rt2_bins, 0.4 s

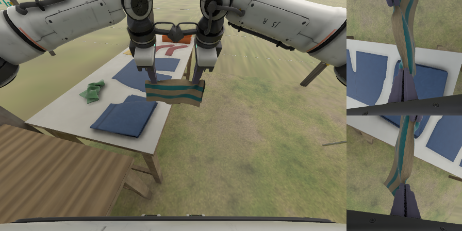R 570 -93 210, 35 0 -94, 94 -1 35, 2. L 572 78 211, 34 0 -94, -94 0 -34, 2. Base. Head 0 49. Camera 149 -1 471, 66 0 -75, 0 -100 0

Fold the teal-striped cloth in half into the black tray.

0 128 128 128 128 128 128 255 128 129 128 128 128 128 249 123 129 97 128 128
